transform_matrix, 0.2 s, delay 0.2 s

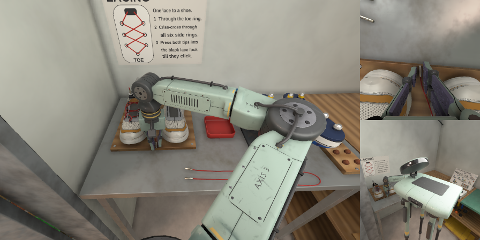R 659 -56 34, 0 0 -100, 17 98 0, 14. Base. Head -17 41. Camera 236 -25 516, 72 -22 -66, -29 -96 0
matrix: -0.985 0.175 0.001 0.659 0.175 0.985 -0.004 -0.056 -0.001 -0.004 -1.000 0.034; gripper: 0.014
base: 0.000 0.000 0.000
head: -0.299 0.722

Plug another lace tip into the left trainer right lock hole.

matrix: -0.978 0.207 0.002 0.676 0.207 0.978 -0.003 -0.058 -0.003 -0.003 -1.000 0.065; gripper: 0.017
